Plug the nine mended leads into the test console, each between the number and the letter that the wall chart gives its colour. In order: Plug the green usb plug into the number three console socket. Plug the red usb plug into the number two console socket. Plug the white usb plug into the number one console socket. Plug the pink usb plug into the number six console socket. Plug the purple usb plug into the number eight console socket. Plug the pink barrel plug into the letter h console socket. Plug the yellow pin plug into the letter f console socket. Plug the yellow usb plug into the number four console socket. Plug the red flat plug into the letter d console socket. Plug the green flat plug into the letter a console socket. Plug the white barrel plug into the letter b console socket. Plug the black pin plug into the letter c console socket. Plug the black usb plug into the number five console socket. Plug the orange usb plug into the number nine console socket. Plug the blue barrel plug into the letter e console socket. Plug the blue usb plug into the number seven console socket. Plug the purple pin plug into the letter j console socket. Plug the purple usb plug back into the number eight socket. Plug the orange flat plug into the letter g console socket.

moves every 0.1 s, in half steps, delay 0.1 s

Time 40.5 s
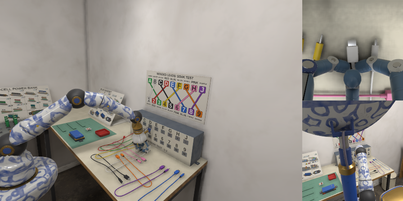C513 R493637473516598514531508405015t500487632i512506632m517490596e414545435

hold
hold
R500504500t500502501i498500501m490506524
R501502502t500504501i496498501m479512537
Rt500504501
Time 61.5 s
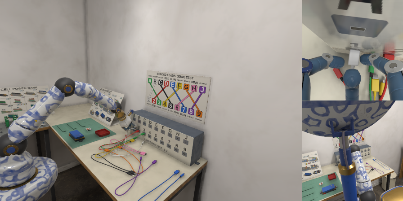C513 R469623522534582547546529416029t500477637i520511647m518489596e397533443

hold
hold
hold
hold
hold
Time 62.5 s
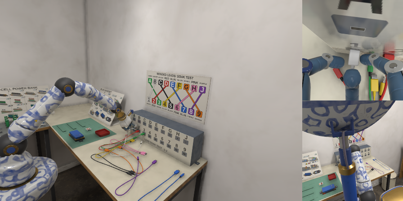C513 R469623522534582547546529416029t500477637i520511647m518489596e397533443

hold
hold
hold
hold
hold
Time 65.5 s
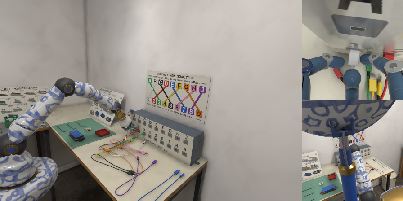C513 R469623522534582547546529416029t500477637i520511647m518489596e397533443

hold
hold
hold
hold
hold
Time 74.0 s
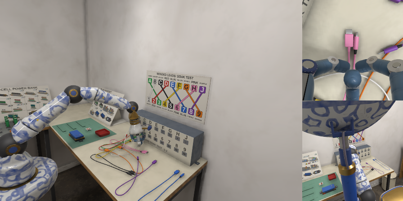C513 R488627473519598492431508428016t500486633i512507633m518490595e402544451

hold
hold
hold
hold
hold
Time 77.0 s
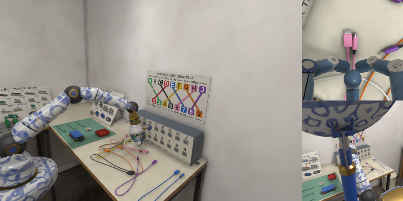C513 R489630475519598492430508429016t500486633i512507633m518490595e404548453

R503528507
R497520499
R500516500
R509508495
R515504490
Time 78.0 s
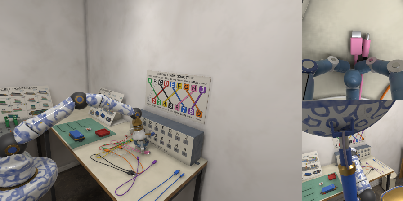C513 R494637474519598492430508429014t500487632i510506631m518490595e408553453

R500506500
hold
hold
hold
R500500500
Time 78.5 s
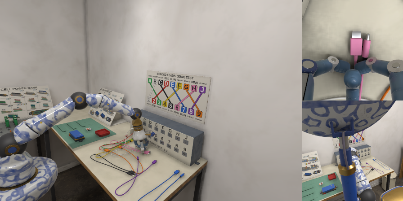C513 R494637474520598492430508429014t500487632i510506631m518490595e408553453

R500494500
R499492496i502501502
R497496493
R498502494
R500508500
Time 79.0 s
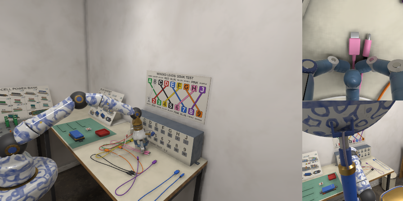C513 R494636473519598492430508429016t500486633i512507633m518490595e408552453

R500508500
R500508500
Ri500500501
hold
hold
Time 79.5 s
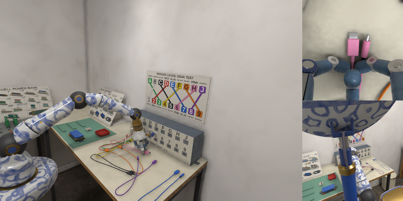C513 R494637473520598492430508429015t500487632i511507632m518490595e408552453

hold
R503504501
R508502499
R514502497
R516502496
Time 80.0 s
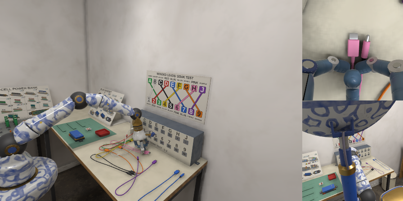C513 R495637473519598492430508429015t500487633i510507631m518490595e409553453

R511504496
R506508498
hold
Ri503500502
hold
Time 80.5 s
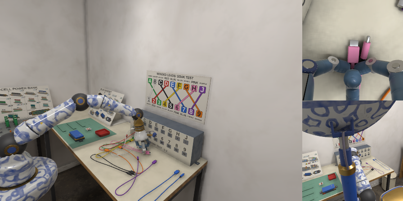C513 R496637473520598492430508429014t500487632i509507631m518490595e410554452

hold
Rt500503501i500498502m487507531
Rt500505501i498498502m482510538
hold
R502506499t500500501i502500501m489507513
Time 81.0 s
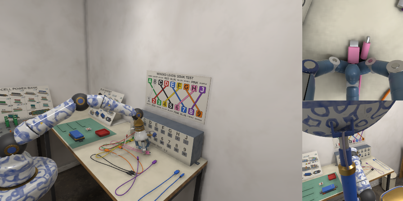C513 R497637472520598492430508429005t500490633i508507632m509495622e410554452

Rt500504497i496496497m495503507
hold
hold
hold
R504508499
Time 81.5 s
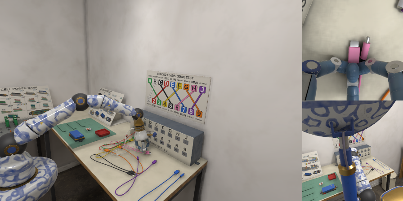C513 R497637473520598492430508429004t500491633i508507632m509495622e410554452

hold
R504508499
hold
hold
Rm500500502
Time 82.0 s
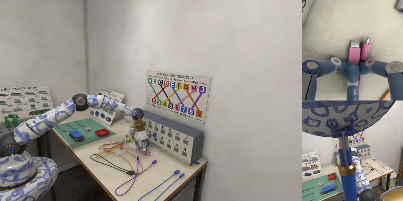C513 R497637472520598492430508429004t500491633i507507632m509495622e411555452

Rm506497492
hold
Rm505497492
R502506499m505497492
Rm504497491
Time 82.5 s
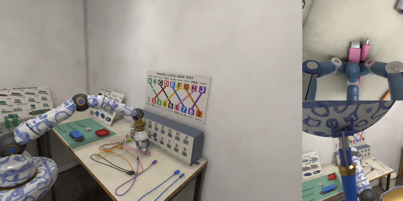C513 R497637472520598492430508429007t500492632i506507631m515492614e411555452

Ri499496499
Rm502499494
Rm501500495
Ri499496500m500500496
hold
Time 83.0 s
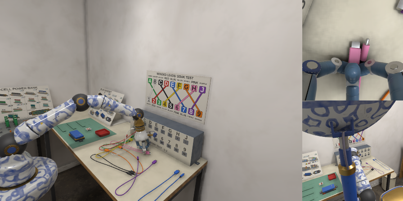C513 R497637472520598492430508429010t500492632i506507631m519489604e411555452

hold
hold
R500488500
R499468498500498500500
R494446485500486496500m500500496
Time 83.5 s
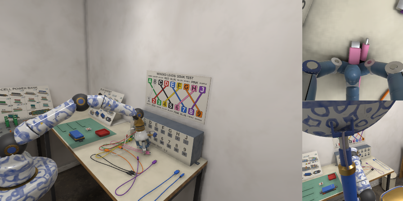C513 R497635472519598492430508429010t500491632i506507632m519489603e410553451

R490436474498474490500
R494446468499460485500m500500496
R501466470499448481500m500500496
R510482471501444480500
R514490475503442480500m499500497
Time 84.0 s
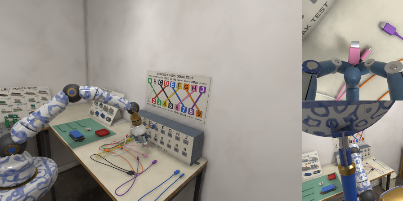C513 R497623466533595501460515410010t500491632i506507632m518489597e402537442

R518496478508442480500
R520500480510442481500
R525502482513442482500
R533508490513444484500
R545516507514448486500
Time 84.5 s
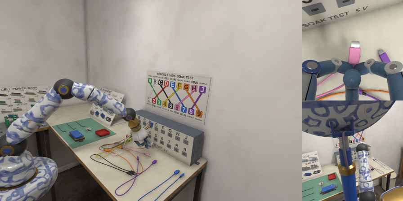C513 R503623461541587528515524404010t500491632i506507632m518489595e408534422

R556524524513456489500
R552524530511470494500
R538520528507484497500
R525514521506494498500
R516510515
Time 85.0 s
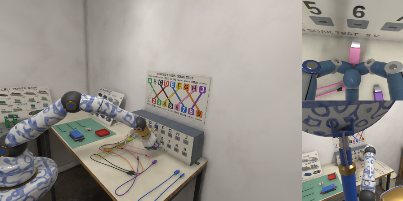C513 R514628468535582545543529415009t500491632i506507632m518489595e420547417

R510506509502498499500
R507504506
R503500503501500497500
hold
hold
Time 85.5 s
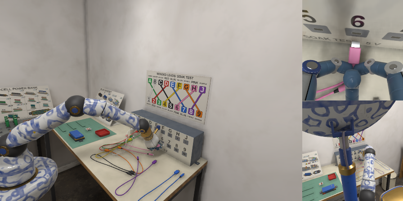C513 R516629470536581547544529415009t500491632i506507632m518489595e422549417

hold
hold
R503504503
R507510506
R507508508
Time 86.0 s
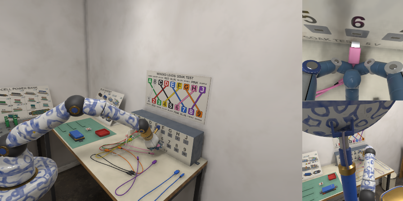C513 R517630471536581547544529415009t500491632i506507632m518489595e422550418

R507502506
R504498505
R504498505
R504496505
R504494505
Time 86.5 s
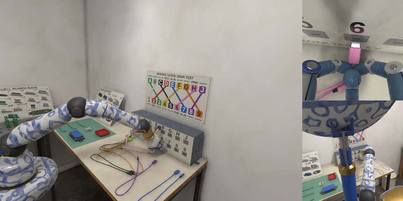C513 R518630472536581547544529415009t500491632i506507632m518489595e423551419

R504490505
R503490503
R503488501
R503486501498500501500
R503484503
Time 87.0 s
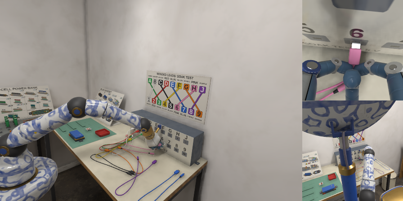C513 R518628472536581547544529415009t500492632i505507632m518489595e423551419

R504484505499500503500
R506484504i501496500
R506484504
R506488504499500498500
hold
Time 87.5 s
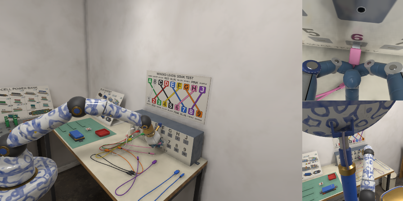C513 R518625472534582546544529415009t500492632i505507631m518489595e422550420

R508496505
hold
hold
hold
Rt500502499
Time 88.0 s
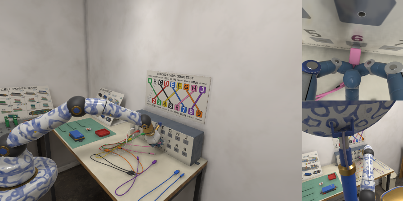C513 R518625472534582546544528415009t500492632i505507631m518489595e422550420

hold
hold
hold
R511498507
R514496510
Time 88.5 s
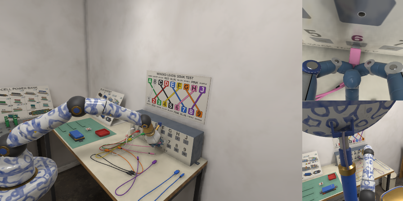C513 R518625472534582546544528415009t500492632i505507631m518489595e422551420

R520494514
R523494517
R518498515
R519498512
Rt500501500
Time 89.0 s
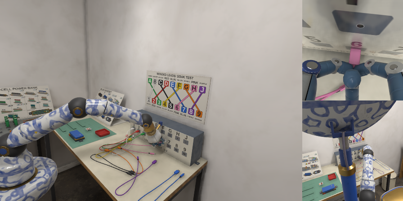C513 R519624474534582546545529415009t500492631i506507630m518489595e423553422

R517498511
R513498506
R507500502
R504500500
hold
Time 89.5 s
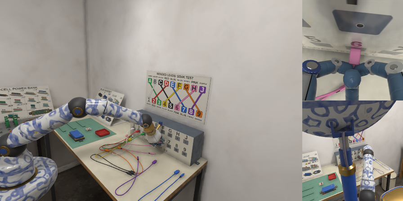C513 R519624473535582546545529415009t500491632i506507631m518489595e423551421

hold
hold
Rt500493500i507504504
Ri508504505
Ri510502505
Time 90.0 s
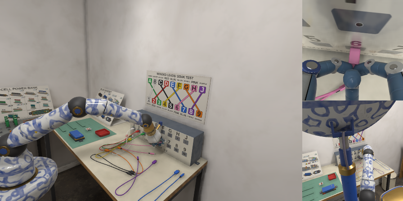C513 R519624473535582546544529415012t500489631i507508632m518489595e423552421

Rt500492502i512499505
Rt500491504i512499504
Rt500489505i510499503
Rt500487507i502501503
Rt500485508i497503502
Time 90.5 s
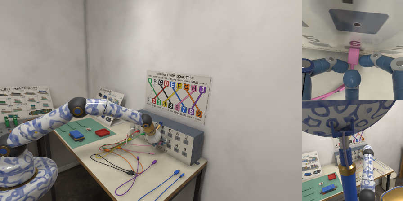C513 R519624473535582546544529415026t500482631i523508638m518489595e423552421

Rt500490506i494502502
Rt500501501i494500501
Rt500506500i495498501
Ri497498501
Ri498499501
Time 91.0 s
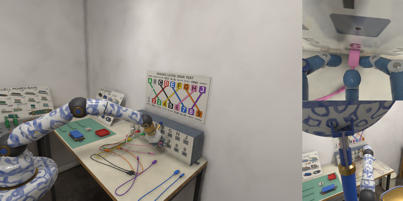C513 R520624474535582546544529415028t500474638i517510641m518489595e423552421

Ri497498501
Ri497497501
Ri497497501
Ri499498501
Ri502500502
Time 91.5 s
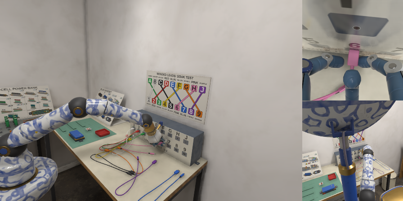C513 R520624473535582546544529415025t500476638i515509644m518489595e423552421

Ri505502503
Ri508503503
Ri510505503
Ri504502501
Ri499500499
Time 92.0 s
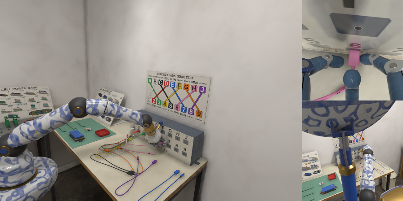C513 R520624474535582546544529415032t500476638i523513648m518489595e423552421

Ri496499499
hold
Ri498499500
hold
hold
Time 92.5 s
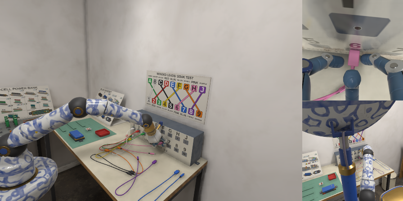C513 R520624474535582546544529415029t500476638i520512647m518489595e423552421

hold
hold
hold
hold
hold
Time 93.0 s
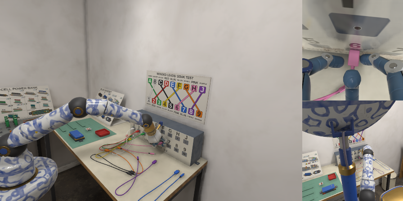C513 R520624474535582546544529415029t500476638i520511647m518489595e423552421

hold
hold
hold
hold
hold
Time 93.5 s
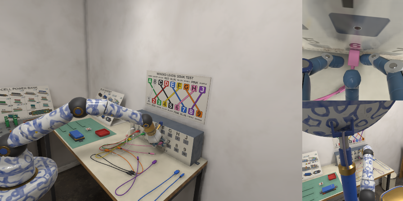C513 R520624474535582546544529415029t500476638i520511647m518489595e423552421

hold
hold
hold
hold
hold
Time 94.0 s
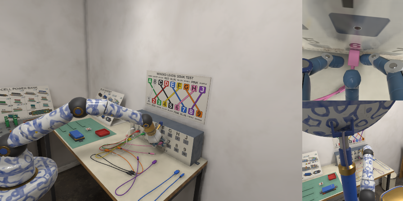C513 R520624474535582546544529415029t500476638i520511647m518489595e423552421

hold
hold
hold
hold
hold
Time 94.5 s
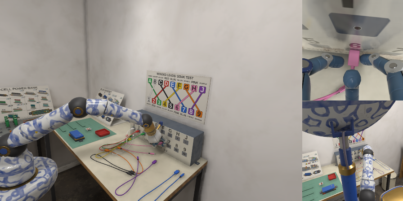C513 R520624474535582546544529415029t500476638i520511647m518489595e423552421

hold
hold
hold
hold
hold
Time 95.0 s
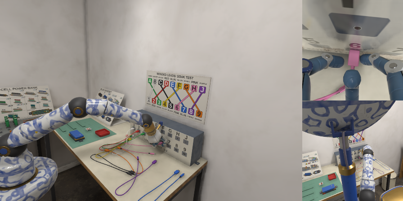C513 R520624474535582546544529415029t500476638i520511647m518489595e423552421

hold
hold
R489492489
R478482474
R464468462e472450466
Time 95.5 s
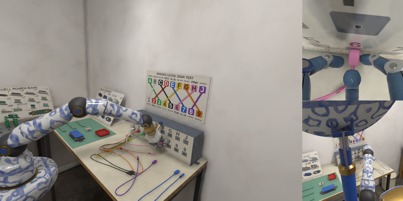C513 R519623472535582546544529415029t500476638i520511647m518489595e421548419

R455458455
R451450450
R448444447
R447442445
R448444447
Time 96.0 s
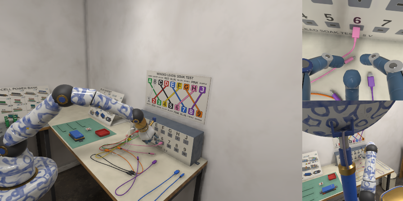C513 R506611459536581546544528415029t500476638i520511647m518489595e408532409

R455454455
R468464465
R478474476
R486484486
R493492494
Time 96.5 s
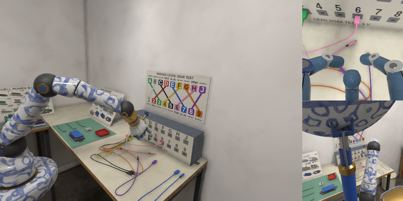C513 R497601449536581546544529415029t500476638i520511647m518489595e399525406

hold
hold
hold
hold
B500494500
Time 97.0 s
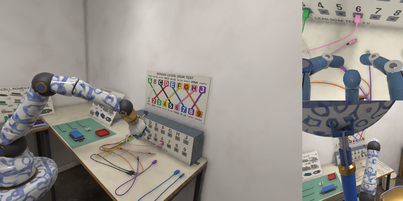C513 R497600449535582546544529415029t500476638i520511647m518489595e398525406

B500484500
B500473500
B499464500
R499500498 B499457500
B499453500
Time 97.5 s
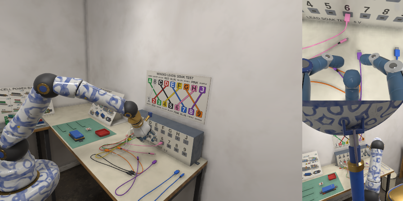C513 R506600440535582546544529415029t500476638i520511647m518489595e409525395

B499450500
B498450500
B499452499
B499457499
B499465500
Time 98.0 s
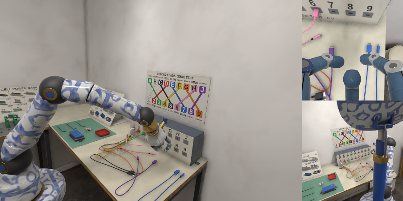C513 R524600421535582546544529415029t500476638i520511647m518489595e427525377

B499474500
B500484500
hold
hold
hold
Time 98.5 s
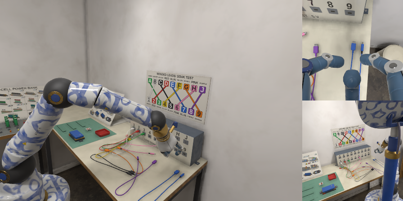C513 R531600415535582546544529415029t500476638i520511647m518489595e433525371

hold
hold
hold
hold
hold
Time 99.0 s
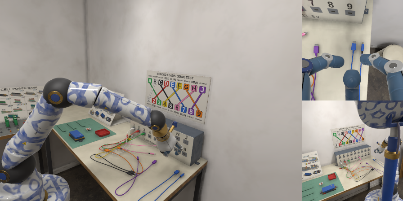C513 R531600415535582546544529415029t500476638i520511647m518489595e433525371

hold
hold
hold
hold
hold
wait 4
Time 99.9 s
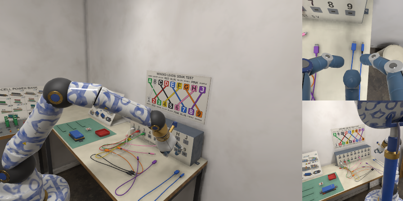C513 R531600415535582546544529415029t500476638i520511647m518489595e432525371

hold
hold
hold
hold
hold
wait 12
